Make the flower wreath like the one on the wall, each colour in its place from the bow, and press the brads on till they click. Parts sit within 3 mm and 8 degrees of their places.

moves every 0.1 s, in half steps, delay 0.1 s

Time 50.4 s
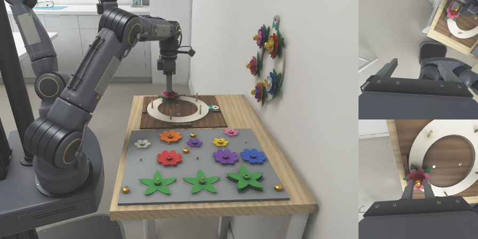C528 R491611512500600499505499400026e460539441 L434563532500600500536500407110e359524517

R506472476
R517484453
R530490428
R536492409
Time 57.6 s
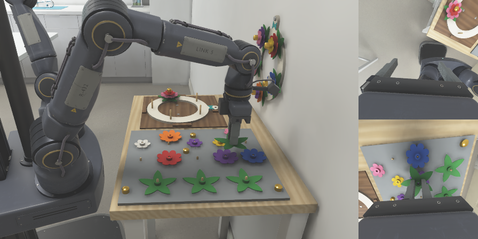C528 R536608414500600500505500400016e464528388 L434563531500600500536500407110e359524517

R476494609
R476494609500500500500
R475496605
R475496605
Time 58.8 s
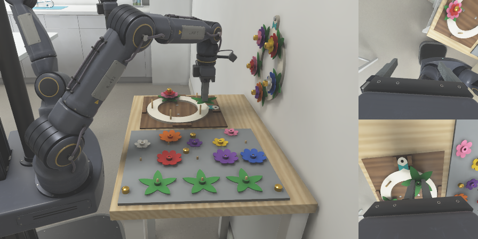C528 R523607482500600500505500400016e470536423 L434563532500600500536500407110e359524517

R478502593
R480502579
R486500557
R492500538
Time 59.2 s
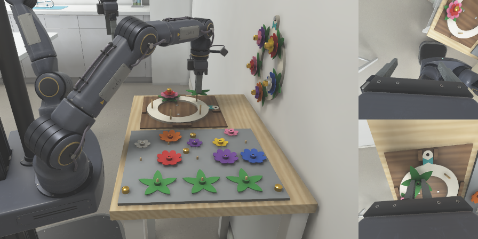C528 R519607501500600500505500400016e471544438 L434563532500600500536500407110e359524517

R497500516
hold
R499498497
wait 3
R500498496
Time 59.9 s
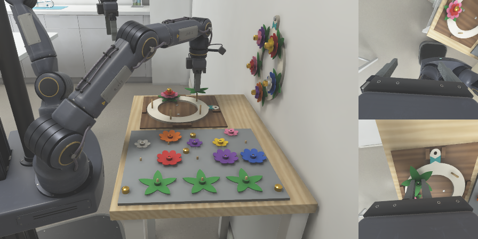C528 R518607505500600500505500400016e471548442 L434563532500600500536500407110e359524517

R501498494
hold
hold
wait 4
R498502499
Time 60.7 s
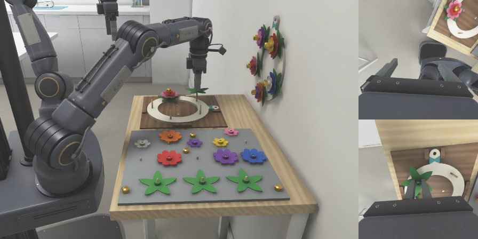C528 R518607505500600500505500400016e471547442 L434563532500600500536500407110e359524517

R498508499
R498514499
R499520497
R499530497
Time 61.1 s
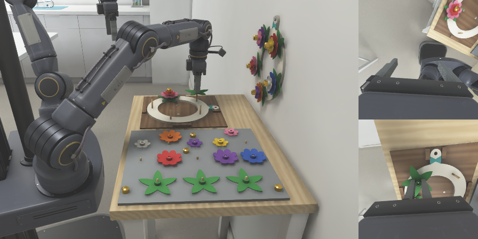C528 R518610505500600500505500400016e471548442 L434563532500600500536500407110e359524517

R499536497
R499536497
R499528497
R499516497
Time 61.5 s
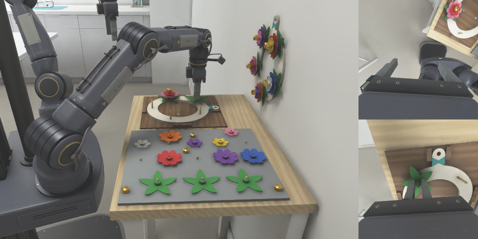C528 R518617505500600500505500400016e472548442 L434563532500600500536500407110e359524517

R499506497500500500507
hold
hold
hold
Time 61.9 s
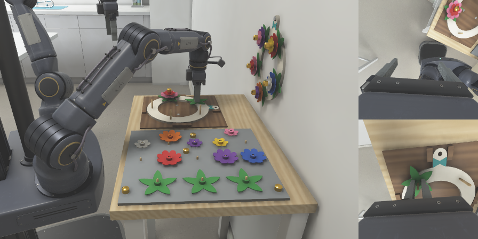C528 R518619505500600500505500400016e472549442 L434563532500600500536500407110e359524517

hold
hold
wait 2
R498484499
R498468499
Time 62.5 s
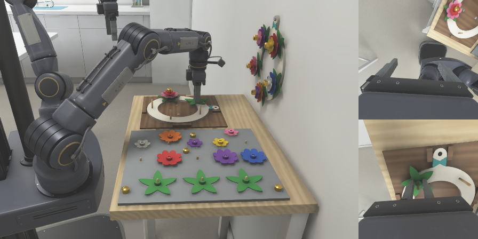C528 R518619505500600500505500400023e472549442 L434563532500600500536500407110e359524517

R499452497
R500448491
R505458465
R509478434
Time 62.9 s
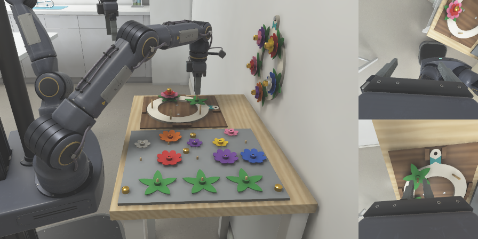C528 R518609504500600500505500400023e471547442 L434563532500600500536500407110e359524517

R515490406
R517492392
R518496385
R516498385e498464416
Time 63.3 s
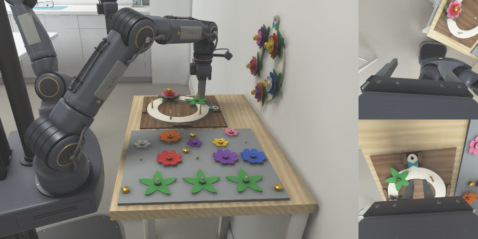C528 R521607485500600500505500400023e470538428 L434563532500600500536500407110e359524517

R515500386
R518500385
R517500387
R518502385
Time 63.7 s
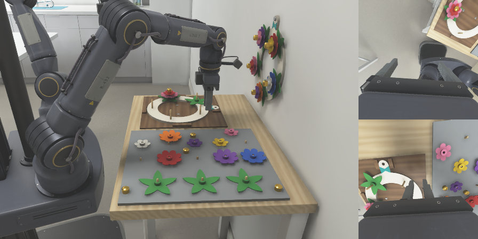C528 R525608461500600500505500400023e469531412 L434563532500600500536500407110e359524517

R516504389
R516506389
R518506385
R518508385
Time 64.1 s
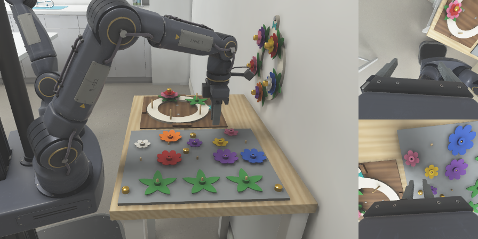C528 R529609437500600500505500400023e465528398 L434563532500600500536500407110e359524517

R517508394
R515510397
R510510417
R507510440
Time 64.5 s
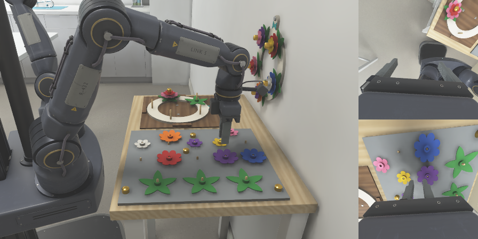C528 R532611415500600500505500400023e463527389 L434563531500600500536500407110e359524517

R504512471
R500514489
R498508499
hold
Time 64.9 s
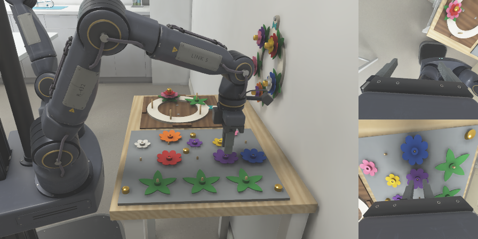C528 R533614409500600500505500400023e463527386 L434563531500600500536500407110e359524517

hold
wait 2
R498500504
hold
hold
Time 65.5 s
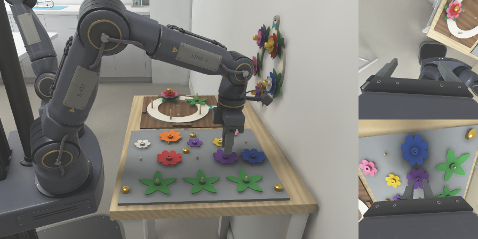C528 R533614410500600500505500400023e463528387 L434563531500600500536500407110e359524517

hold
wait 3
R496512498
R496524498
R496528498
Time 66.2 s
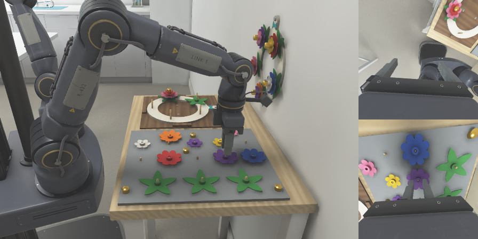C528 R533616410500600500505500400023e463528387 L434563531500600500536500407110e359524517

R498522499
R499512497
hold
hold
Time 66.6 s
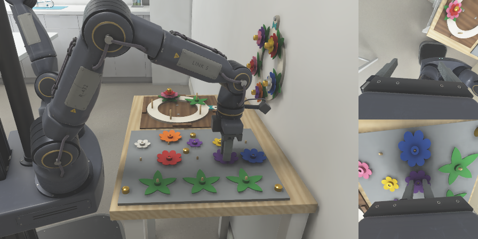C528 R533620410500600500505500400023e465528387 L434563531500600500536500407110e359524517

R498500499500500500492
hold
hold
hold
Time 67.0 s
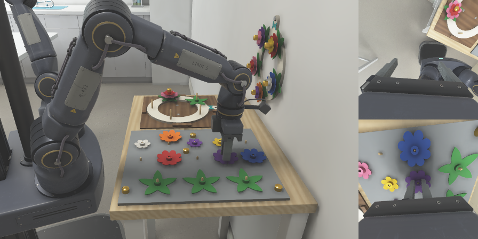C528 R533620410500600500505500400017e465529387 L434563531500600500536500407110e359524517

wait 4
R498490499
R498480499
R500470500
R498464504
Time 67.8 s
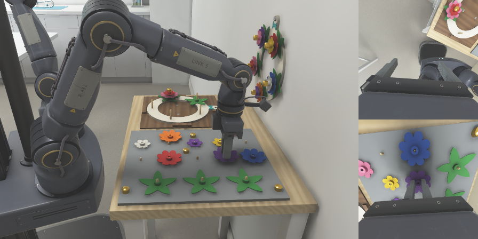C528 R533617410500600500505500400017e464528387 L434563531500600500536500407110e359524517

R495466522
R491474546
R487478575
R485480594
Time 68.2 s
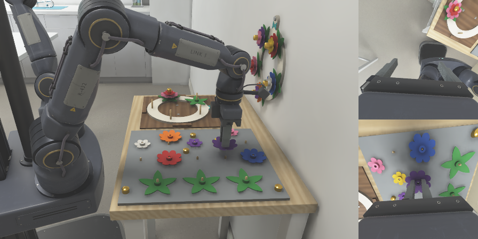C528 R532611416500600500505500400017e463527388 L434563531500600500536500407110e359524517

R482482606
R481486603
R481488603
R480492605
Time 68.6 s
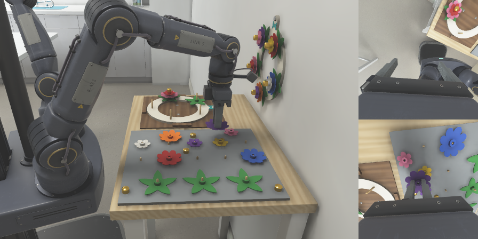C528 R528608438500600500505500400017e465527396 L434563531500600500536500407110e359524517

R482494604
R482494606
R481494607
R479496607
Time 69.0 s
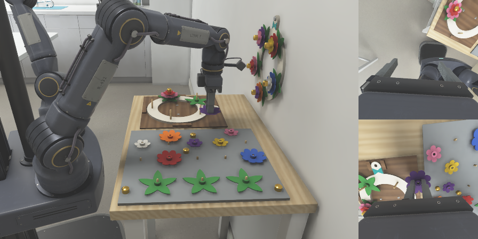C528 R525607460500600500505500400017e468530408 L434563532500600500536500407110e359524517

R482498606
R482498604
R482500606
R481500601
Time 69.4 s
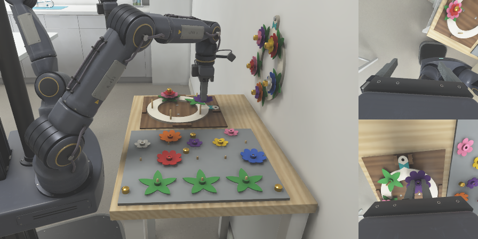C528 R522606483500600500505500400017e470536423 L434563532500600500536500407110e359524517

R482502590
R486502577
R490500557
R494500534
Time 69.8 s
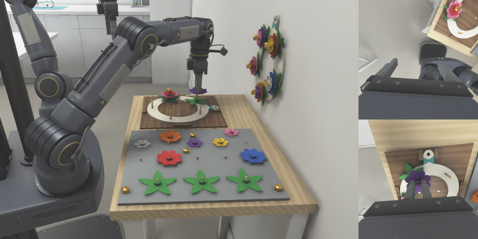C528 R519607502500600500505500400017e471545438 L434563532500600500536500407110e359524517

R495500515
R498500504
hold
hold
hold
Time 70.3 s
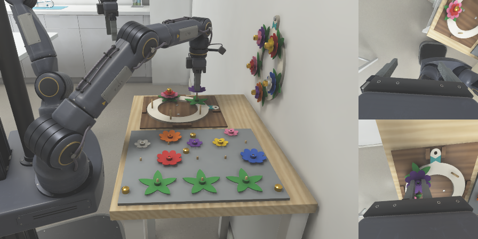C528 R518607505500600500505500400017e471548443 L434563532500600500536500407110e359524517

hold
R500498496
R501498494
hold
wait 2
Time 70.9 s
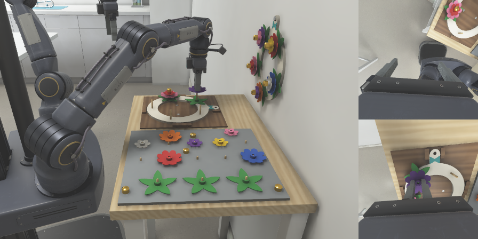C528 R518607505500600500505500400017e471548442 L434563532500600500536500407110e359524517

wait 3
R496502498
R496506498
R498512499
R499518497
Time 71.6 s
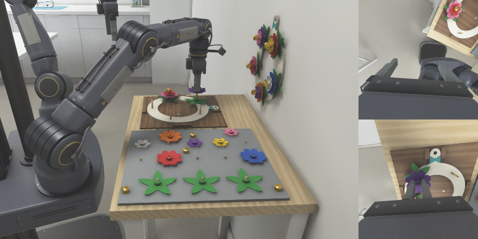C528 R518608505500600500505500400017e471548442 L434563532500600500536500407110e359524517

R499528497
R499532497
R499528497
R499516497500500500506
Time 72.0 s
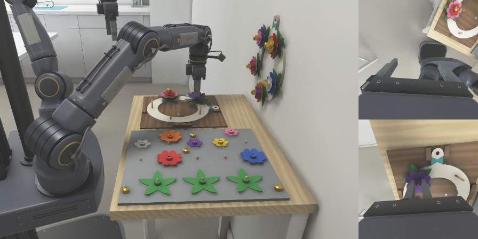C528 R518615505500600500505500400017e472548442 L434563532500600500536500407110e359524517

hold
hold
hold
hold
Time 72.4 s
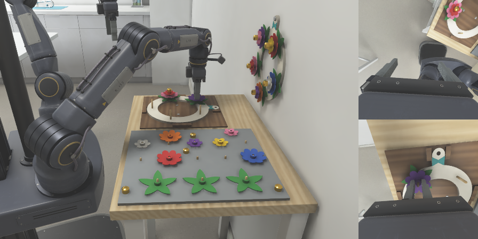C528 R518616505500600500505500400022e472549442 L434563532500600500536500407110e359524517

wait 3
R499488497
R499478497
R499466497
R500462496
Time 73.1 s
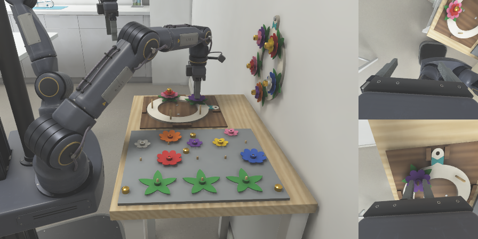C528 R518614505500600500505500400023e472548442 L434563532500600500536500407110e359524517

R508470477500498500500
R518480453
R531490426500496500500
R536492409500494500500
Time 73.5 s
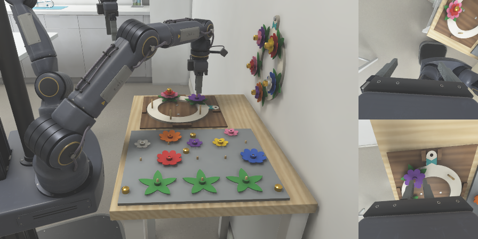C528 R520608501500600500506500400023e472546439 L434563532500600500536500407110e359524517

R539496401500494500500
R538500403500496500500
R539502401500496500500
R539504401500494500500
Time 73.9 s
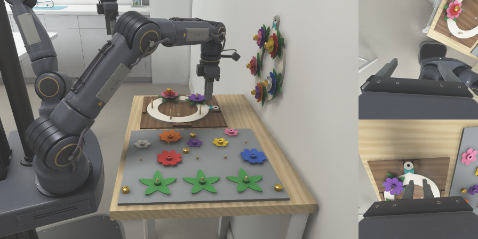C528 R528607481500600500510500400023e473539426 L434563532500600500536500407110e359524517

R539506401500494500500
R538508403500494500500
R538510405500494500500
R535512411
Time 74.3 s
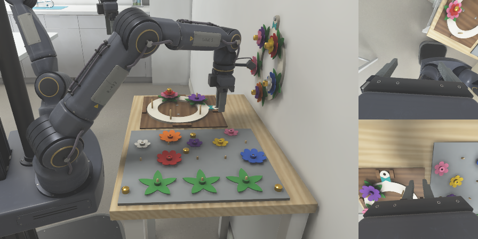C528 R536609461500600500514500401023e475537413 L434563532500600500536500407110e359524517

R528512427500496500500
R518512449
R510512474
R504514491
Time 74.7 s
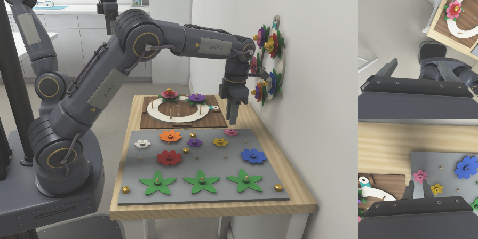C528 R542612445499600500517500402023e477536406 L434563531500600500536500407110e359524517

R498510499
hold
hold
hold
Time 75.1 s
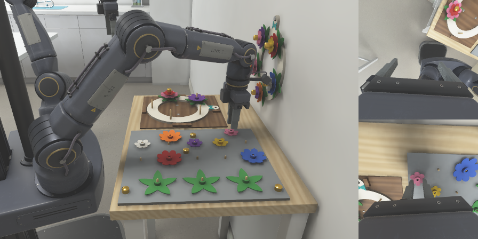C528 R543614444500600500517500401023e477537406 L434563532500600500536500407110e359524517

hold
hold
R497498501
R497498503
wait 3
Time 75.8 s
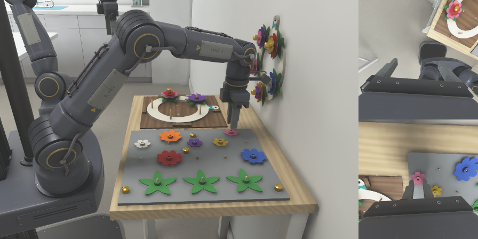C528 R543614445500600500517500401023e477537406 L434563532500600500536500407110e359524517

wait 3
R499512497
R499524497
R498528499
R498522499
hold
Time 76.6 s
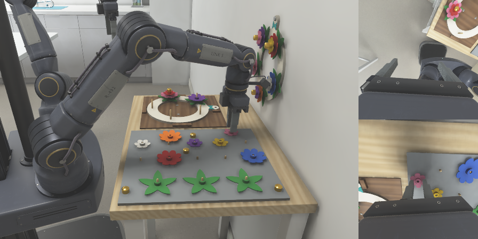C528 R543618445499600500517500401023e478538406 L434563532500600500536500407110e359524517

R499504497
hold
R498498499501500498497
R498498499501500498496
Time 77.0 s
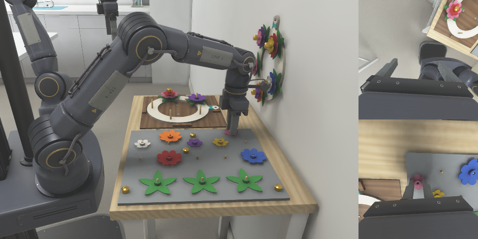C528 R543620444500600500517500401023e478538406 L434563532500600500536500407110e359524517

R498498499500500500500
hold
hold
R498498499500500500497
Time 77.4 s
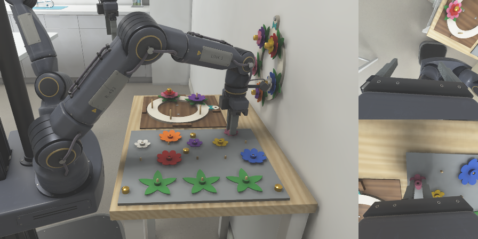C528 R543620445500600500517500401019e478538406 L434563532500600500536500407110e359524517

hold
hold
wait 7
R498490499
R498480499
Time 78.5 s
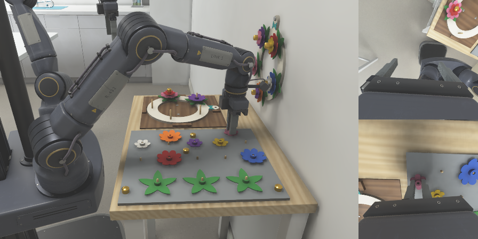C528 R542620445500600500517500401016e478538406 L434563532500600500536500407110e359524517

R498470499
R498464504
R491466520
R481468542500502500500
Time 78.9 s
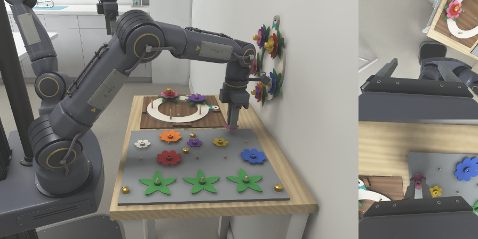C528 R542613445500600500517500401016e477537406 L434563531500600500536500407110e359524517

R467474569500504500500
R460474591500506500500
R455480602500506500500
R456486603500506500500
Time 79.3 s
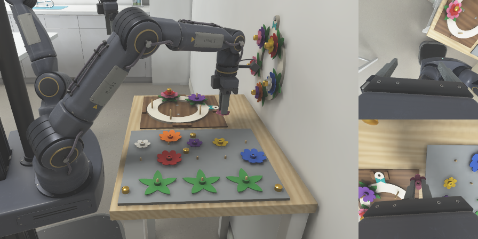C528 R536608461500600500514500401016e475536412 L434563532500600500536500407110e359524517

R455490602500506500500
R455492602500508500500
R455496602501506498500
R458498600501506498500
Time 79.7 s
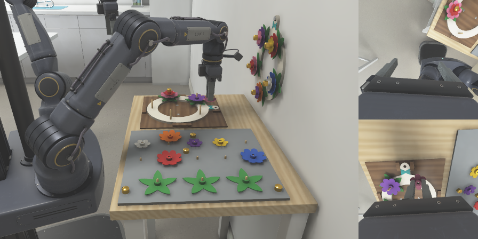C528 R527606483500600500509500400016e473539425 L434563532500600500536500407110e359524517

R460500590502506501500
R465502579
R476502555500504500500
R485502535
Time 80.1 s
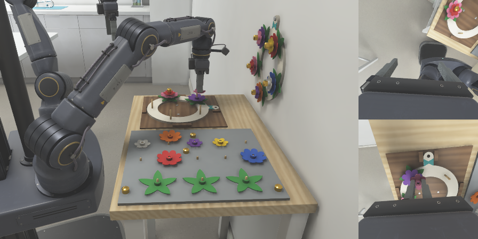C528 R519607502500600500506500400016e471545439 L434563532500600500536500407110e359524517

R491500516
hold
hold
R499498497
hold
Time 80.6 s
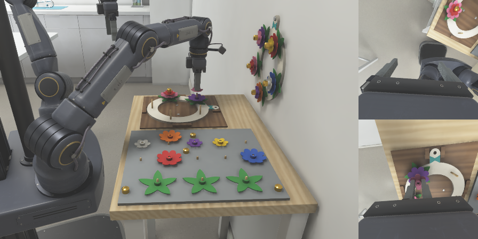C528 R518607505500600500505500400016e470548443 L434563532500600500536500407110e359524517

hold
hold
R500498496
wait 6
R499502497
R499508497
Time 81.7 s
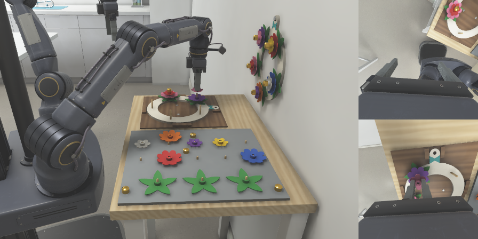C528 R518607505500600500505500400016e471548443 L434563532500600500536500407110e359524517

R499514497
R499516497
R499520497
R499520497
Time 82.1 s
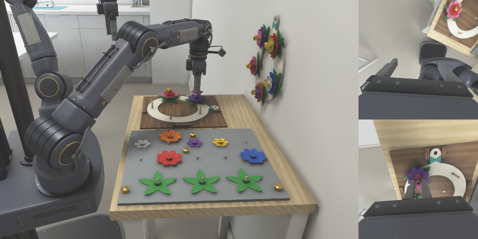C528 R518610505500600500505500400016e471548443 L434563532500600500536500407110e359524517

R499516497
R499508497501500498507
hold
hold
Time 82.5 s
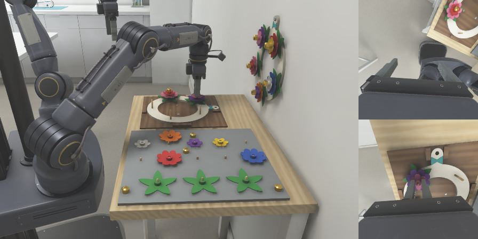C528 R518613505500600500504500400016e471548443 L434563532500600500536500407110e359524517

hold
hold
hold
R498482499
R498468495
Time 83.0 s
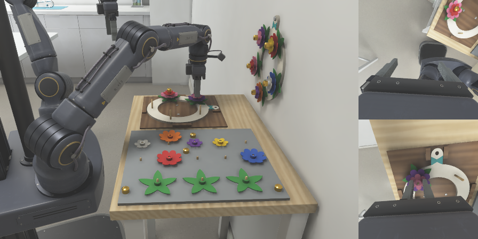C528 R518613505500600500505500400023e471548442 L434563532500600500536500407110e359524517

R490470474502500501503e500476471
R481484448
R471490422500500500500
R462490402
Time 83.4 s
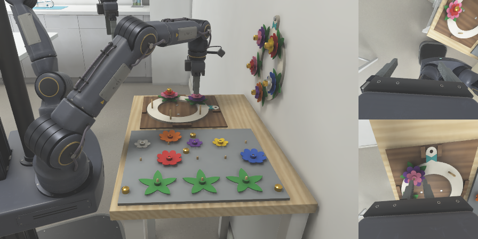C528 R516608500500600500504500400023e470543437 L434563532500600500536500407110e359524517

R459492394
R460496393
R460498393
R461498395
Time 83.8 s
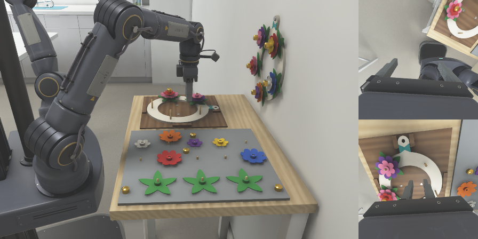C528 R508607479501600500505500400026e463529418 L434563532500600500536500407110e359524517

R461500395
R459500394
R461500395
R460500393
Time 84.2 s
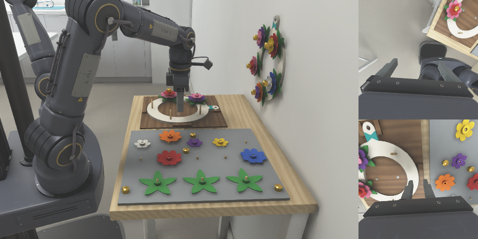C528 R500607458501600501505501400026e454522400 L434563532500600500536500407110e359524517

R461502395
R460502397
R459502394
R460502397
